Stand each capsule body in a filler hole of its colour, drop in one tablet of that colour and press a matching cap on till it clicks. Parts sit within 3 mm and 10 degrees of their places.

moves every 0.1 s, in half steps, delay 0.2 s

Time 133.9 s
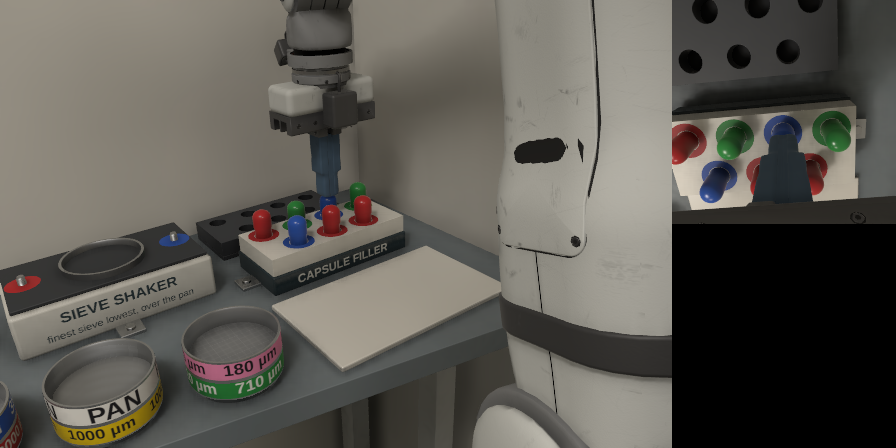C524 R490558401499600501583501556000e518460321

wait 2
R498518498
R500502498
R502494500
R506486503
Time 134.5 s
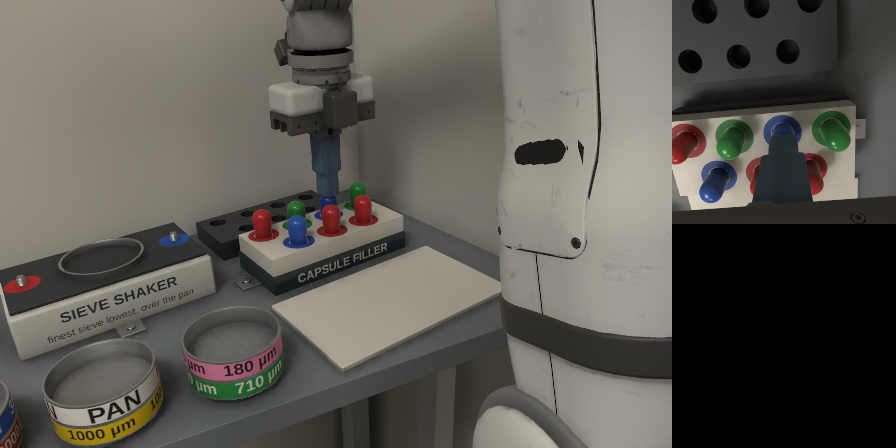C524 R490557401499600500583501556000e518460321

R517484512
R530488522
R537498527
R537504525
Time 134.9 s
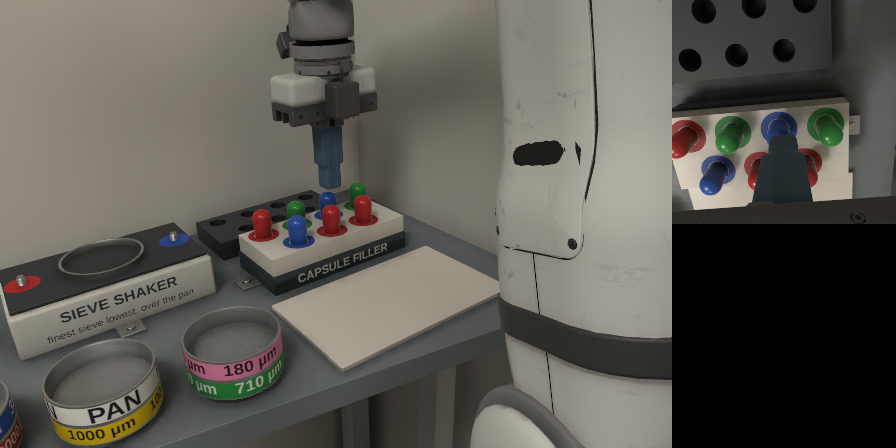C524 R492555402499600500583501556000e519460321

R524508515
R511512507
R502516502
R502520500
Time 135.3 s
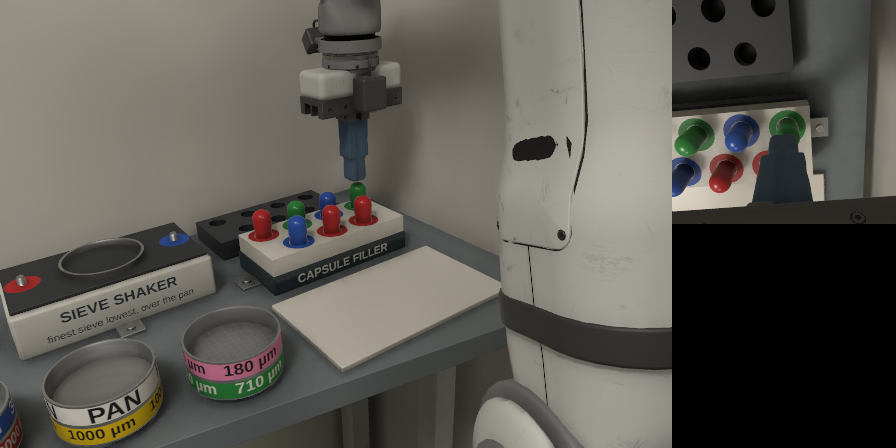C524 R498556407499600500583501556000e520461324

R500522500
R500530500
R500532500
R500534498
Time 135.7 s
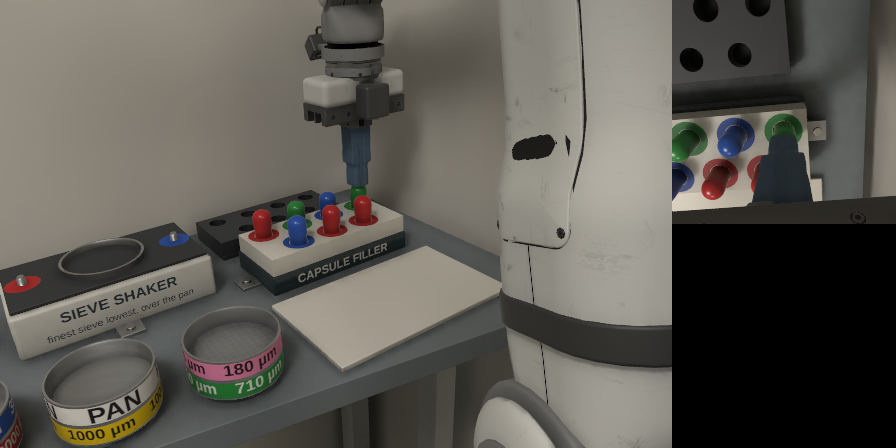C524 R499558407499600500583501556000e520461325

hold
hold
R500518498
R500502496
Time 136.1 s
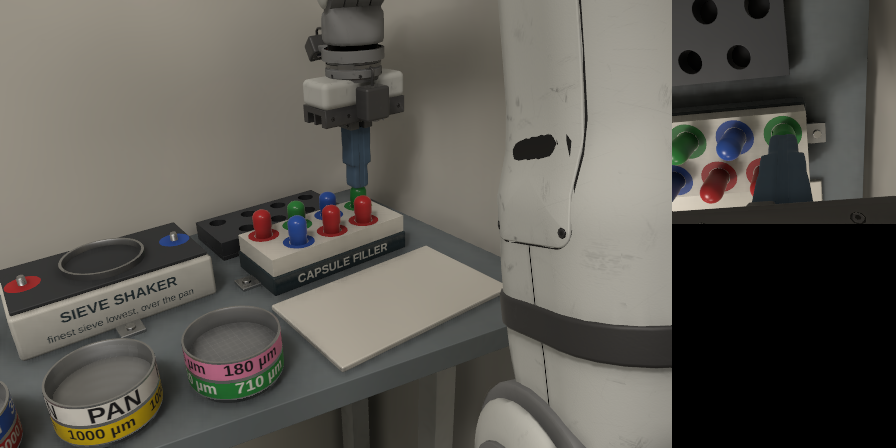C524 R499558407499600501583500556000e520461325

R500494496
R499486492
R501484476
R503488460
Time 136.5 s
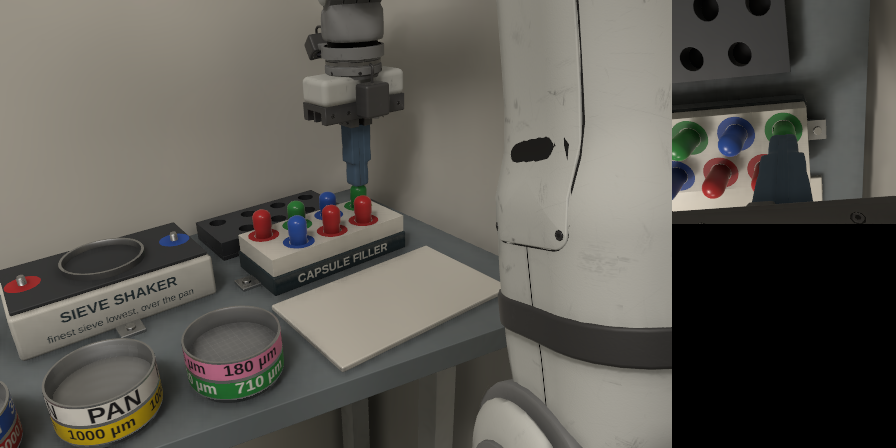C524 R499557407499600500583501556000e520461324

R506496452
R506504454
R504510468
R500510486
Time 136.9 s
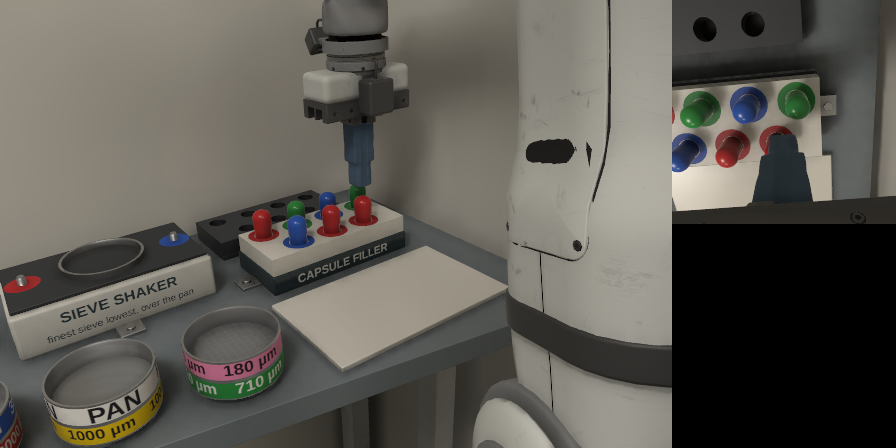C524 R500555398499600500583501556000e522459317

R498516498
R500520500
R502522498
R500530498
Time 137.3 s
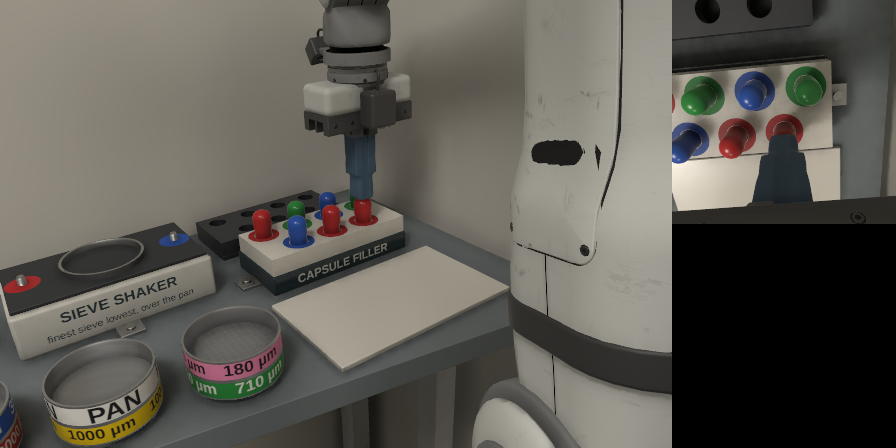C524 R500557396499600500583501556000e522458315

R500532500
R500534500
R500534500
hold
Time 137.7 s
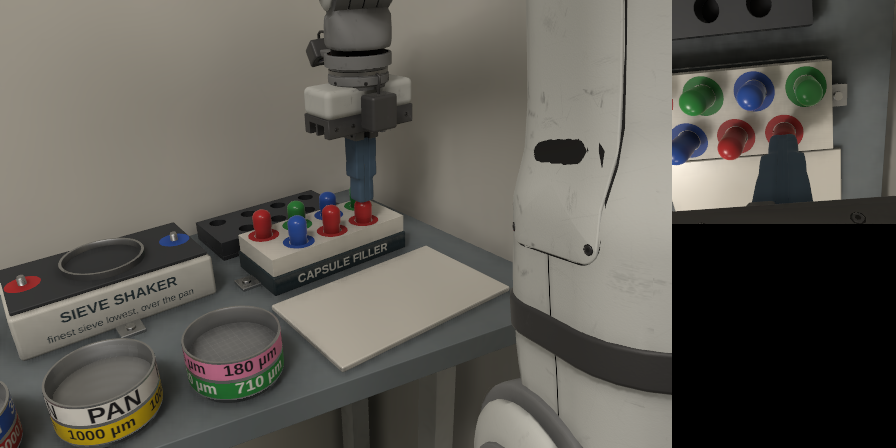C524 R500558396499600501583500556000e522458315

hold
R500518498
R500502498
R498492498
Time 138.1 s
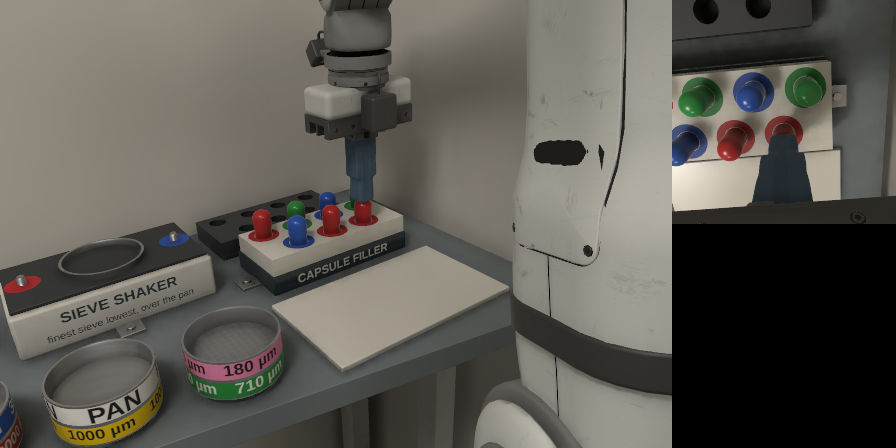C524 R500558396499600501583500556000e522458315

R497486496
R483484488
R468488480
R461498475
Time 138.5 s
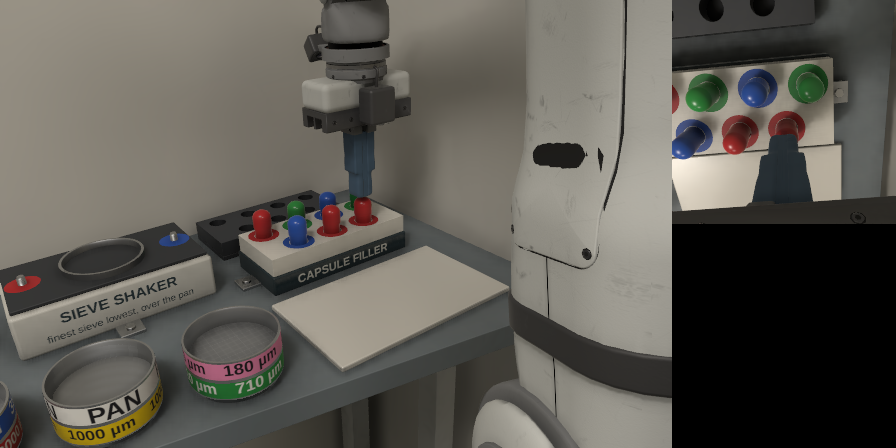C524 R498555394499600500583501556000e522458313

R465504474
R476510483
R489512493
R496516498
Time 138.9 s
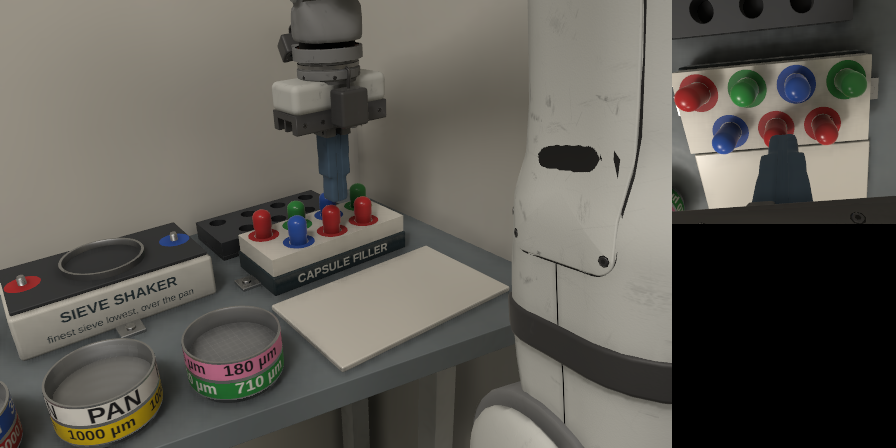C524 R491556389499600500583501556000e521458311

R500520500
R500524500
R500530500
R500534498
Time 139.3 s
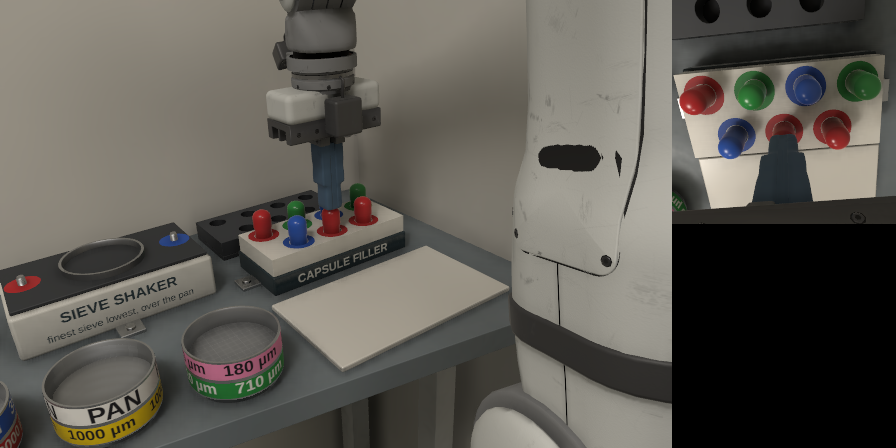C524 R491557389499600500583501556000e521458311

R502534498
R502534498
hold
hold
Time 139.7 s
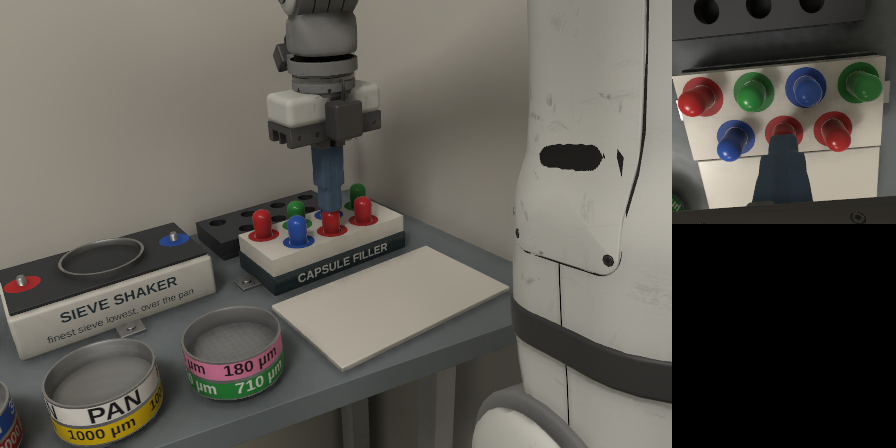C524 R491558389499600501583501556000e521458312

R500518498
R500502498
R500492498
R497486496
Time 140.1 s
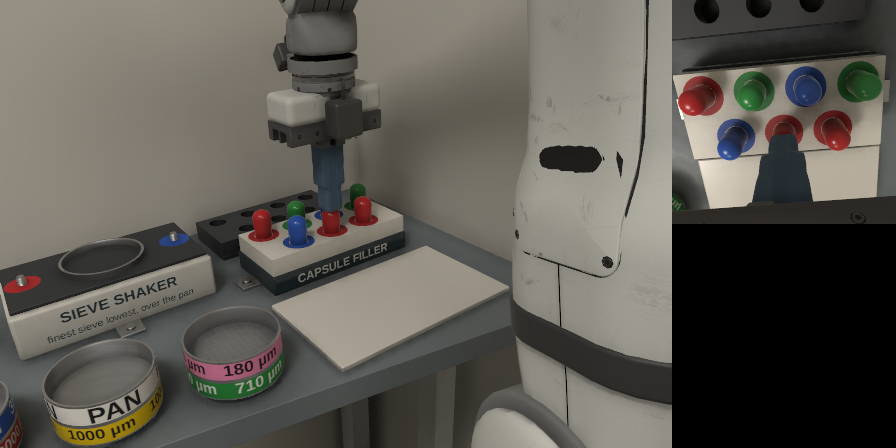C524 R491557389499600500583501556000e521458311

R483484488
R468488478
R461496473
R463504475
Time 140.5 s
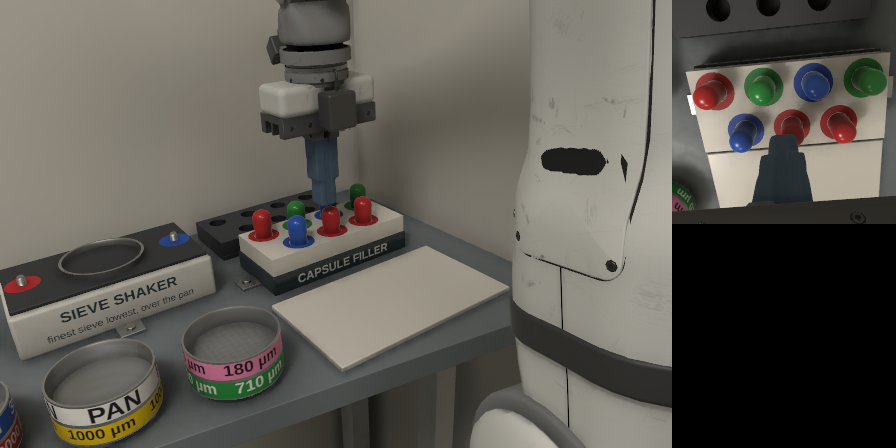C524 R488555387499600500583501556000e521458310

R476510485
R489512493
R498516498
R500520498
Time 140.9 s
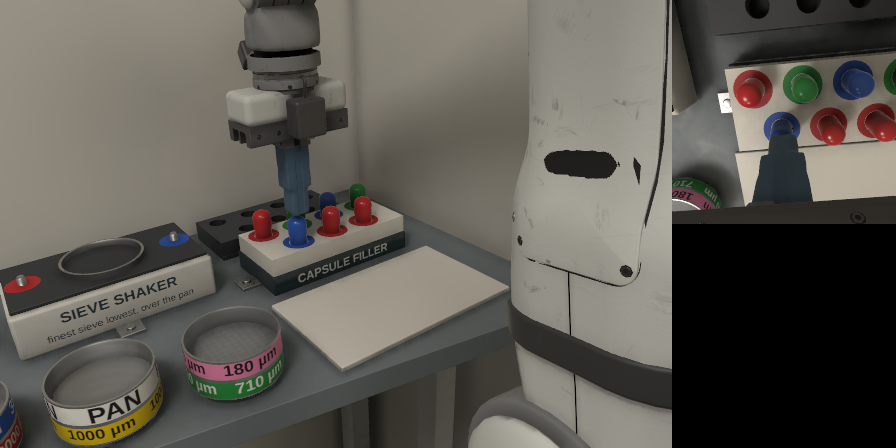C524 R482556383499600500583501556000e521457308

R500522500
R500530500
R500534500
R500534498
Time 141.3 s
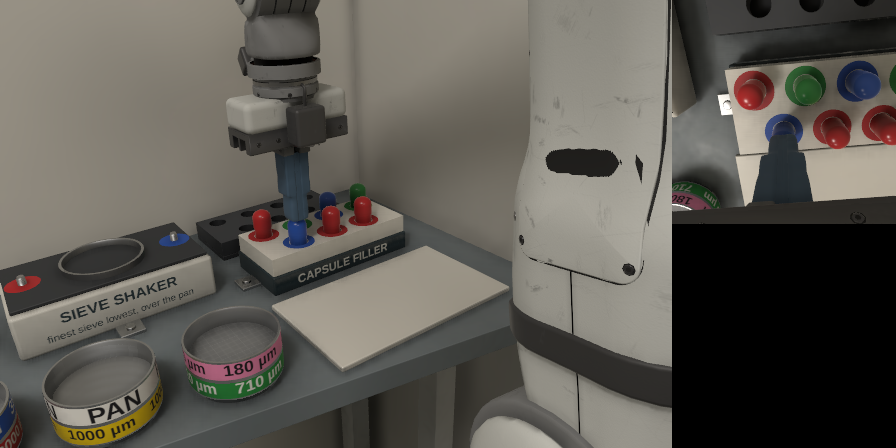C524 R482558383499600500583501556000e520457309

hold
hold
hold
R502518498
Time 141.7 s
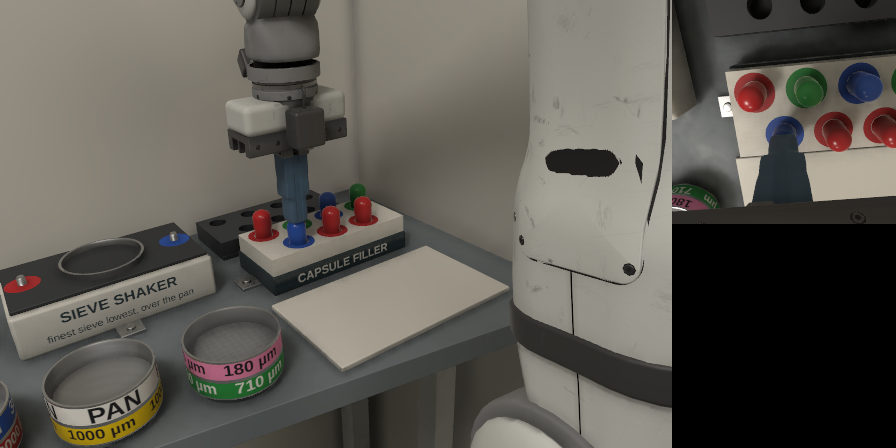C524 R481558383498600501583501556000e520457309

R502502498
R500494500
R496486503
R481484510
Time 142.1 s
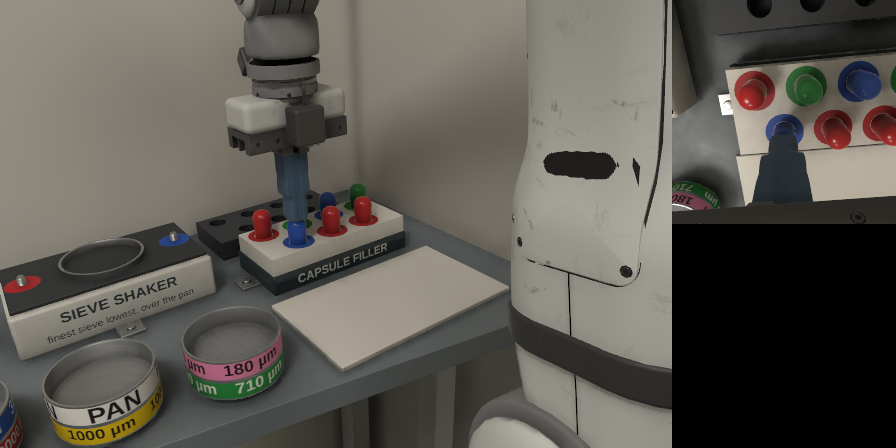C524 R482557383499600500583501556000e520457309

R466488518
R457498523
R459506523
R472510515
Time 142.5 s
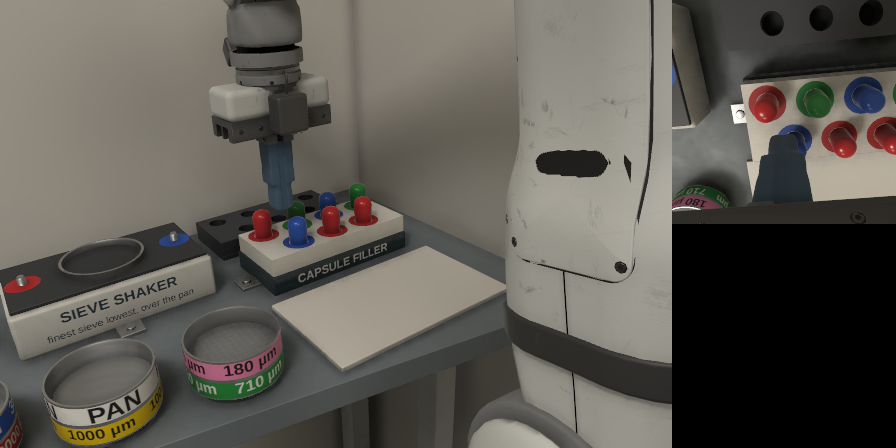C524 R477555385499600500583501556000e519458311

R487512506
R498514500
R500518500
R500524500
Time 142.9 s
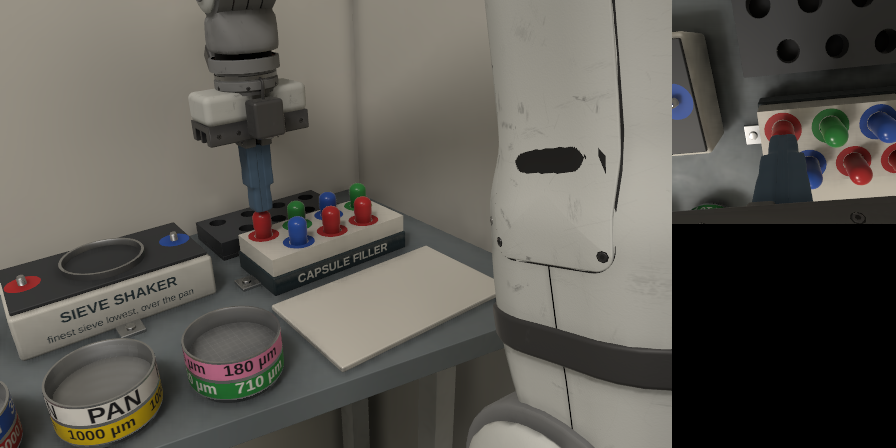C524 R472557388499600500583501556000e515459316

R500532500
R500532498
R500534498
hold
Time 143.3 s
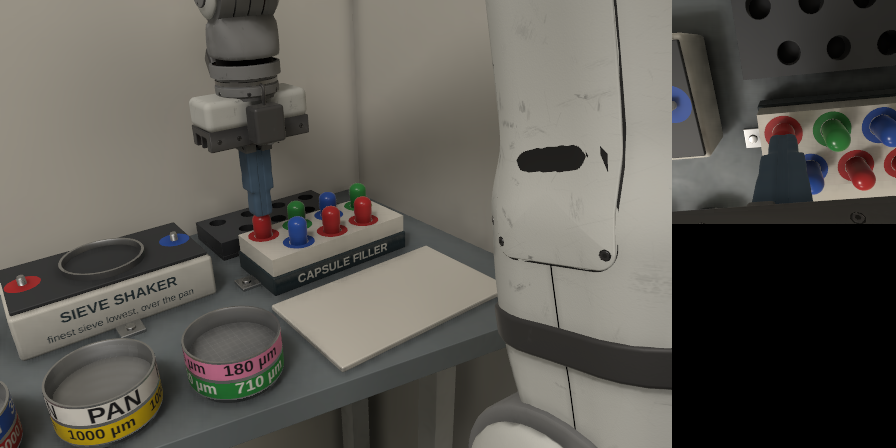C524 R471558388499600500583501556000e515459316

hold
R502518500
R502498498498500498540
R504470497498500500540
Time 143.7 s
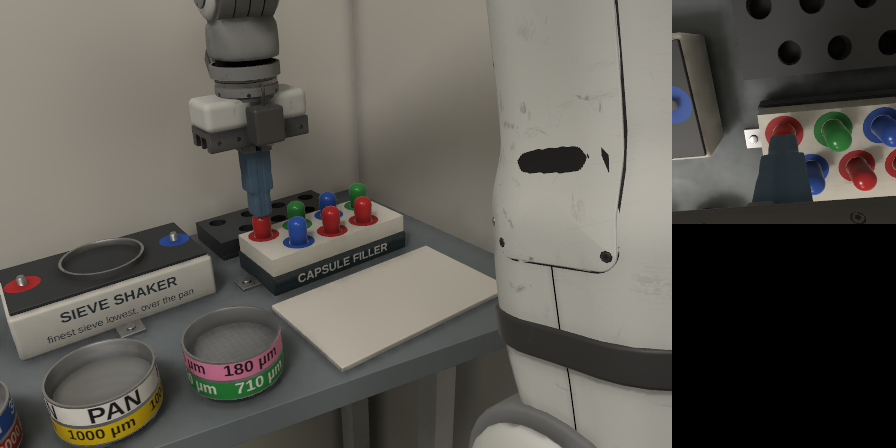C524 R471558388499600500583501556000e515459316

R507438489500500500540
R517420476500500500540
R525422463500500500540
R527434463500500500540
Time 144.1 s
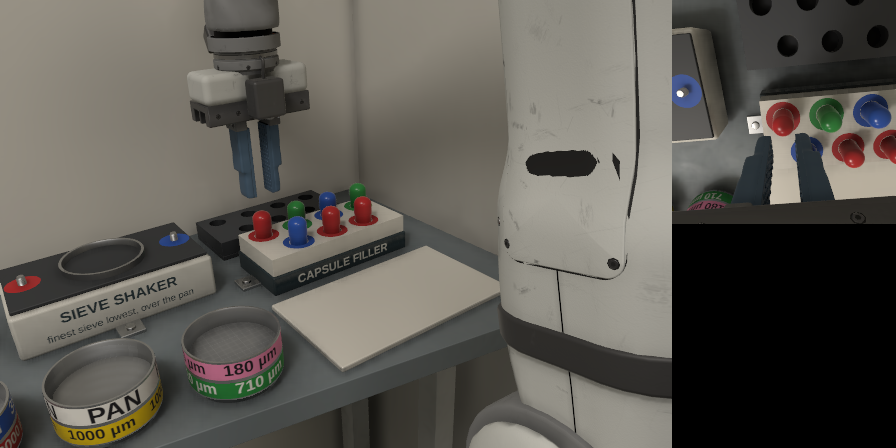C524 R473549386499600500583501556022e517458313

R522446468500500500540
R512462481500500500536
R507474491
R502486496
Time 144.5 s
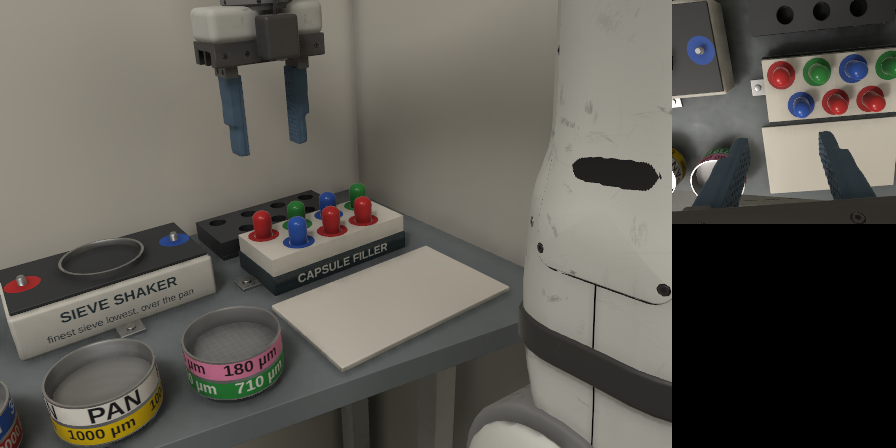C524 R478535379499600500583501556062e524456301

R500496500
hold
hold
hold
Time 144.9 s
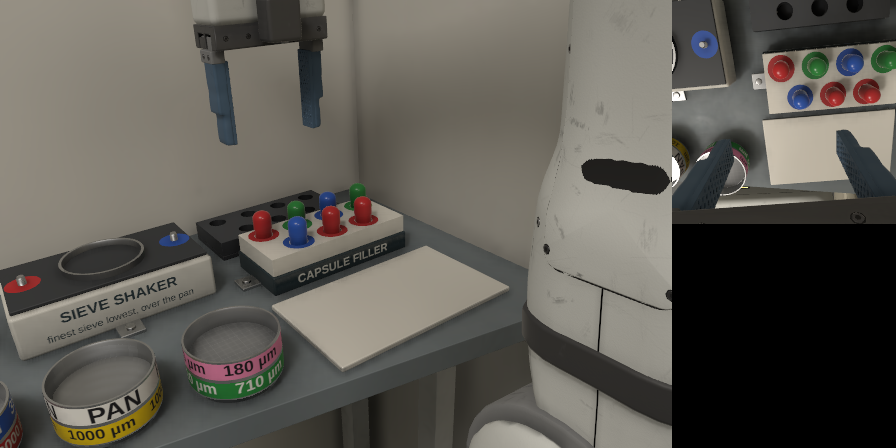C524 R478533379499600500583501556080e524456300

hold
hold
hold
hold
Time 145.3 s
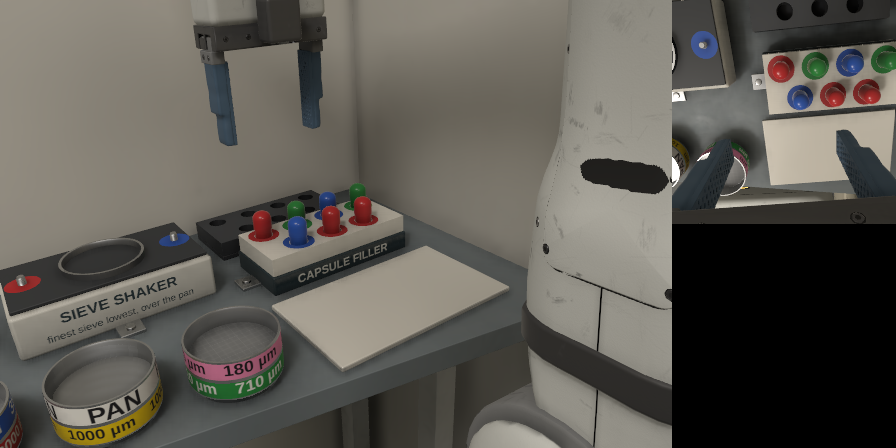C524 R478533379499600500583501556080e524456300

hold
hold
hold
hold
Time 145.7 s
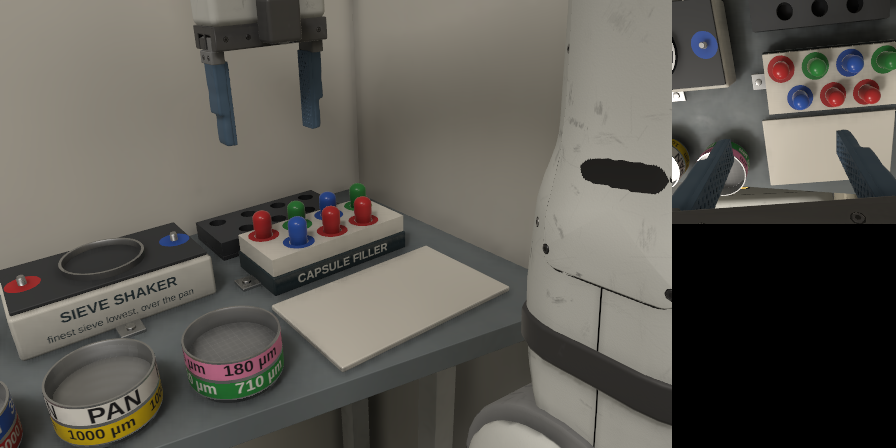C524 R478533379499600500583501556080e524456300

done
